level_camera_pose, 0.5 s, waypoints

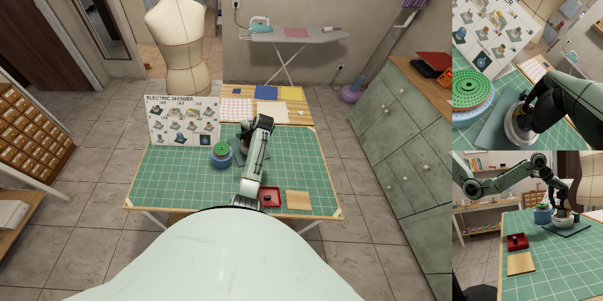R 105 746 611, 1 100 -1, -21 1 98, 16, tips 17 32 148, 20 80 149, 8 53 78, -13 51 69. Camera 1750, 0 81 58, 100 0 0
R526687403501600499479501598016t500500500i500500500m500500500r500500500

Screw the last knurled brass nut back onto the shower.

R526687403500600499471500596016t502501501i500499501m499499510r500498510
